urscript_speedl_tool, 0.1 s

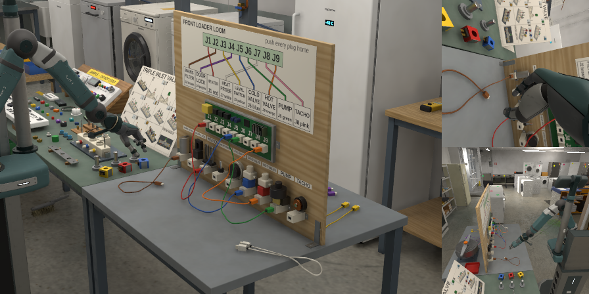R -305 842 2358, 50 85 -16, 44 -8 89, 19, tips 15 23 124, 15 71 126, 6 43 74. Base. Camera 995, 0 33 94, 100 1 0

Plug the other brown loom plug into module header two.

speedl(in_tool([0.155, 0.065, 0.077, -0.30, -0.58, -0.72]), a=5)
rq_move(206)
set_thumb([0.000, 0.000, 0.000])
set_index([0.000, 0.000, 0.000])
set_middle([0.000, 0.000, 0.000])
set_base([0.000, 0.000, 0.00])
